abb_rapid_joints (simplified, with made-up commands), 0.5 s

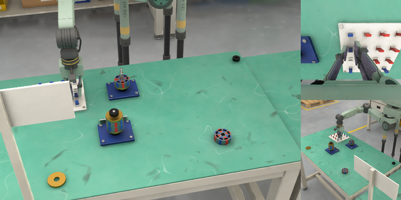R joints 96 105 -97 94 -76 82 -3, 578 -412 42, 0 0 -100, -2 -100 0, 19. Torso joints 618. Base. Camera 1831 -388 1088, -73 16 -67, 21 98 0
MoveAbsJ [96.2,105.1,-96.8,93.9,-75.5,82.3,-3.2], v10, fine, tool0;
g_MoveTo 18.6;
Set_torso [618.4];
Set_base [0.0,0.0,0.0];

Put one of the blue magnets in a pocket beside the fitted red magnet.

g_MoveTo 7.1;
Set_base [-0.2,0.1,0.0];
